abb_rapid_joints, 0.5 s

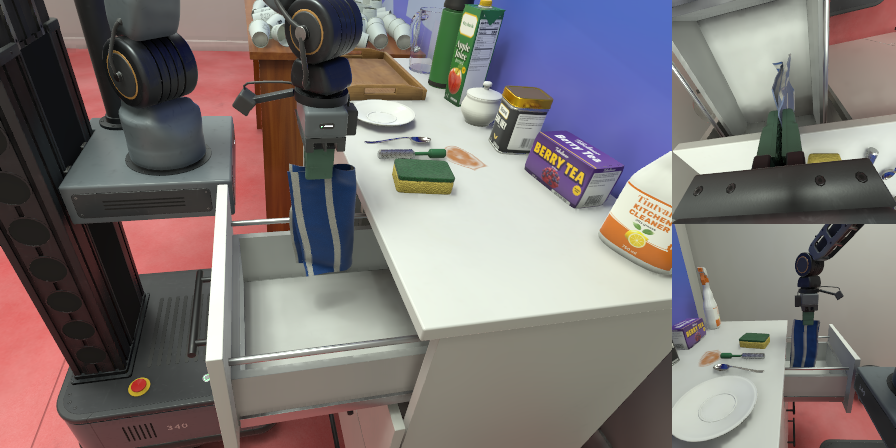R joints 45 6 123 0 51 -45, 312 -249 868, 0 0 -100, 0 100 0, 3. Torso joints 369. Camera 219 -758 1158, 19 78 -60, 98 -19 7
MoveAbsJ [44.7,6.3,122.8,0.1,50.8,-44.5], vmax, fine, tool0;
g_MoveTo 2.6;
Set_torso [369.1];

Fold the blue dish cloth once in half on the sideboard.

g_MoveTo 0.3;
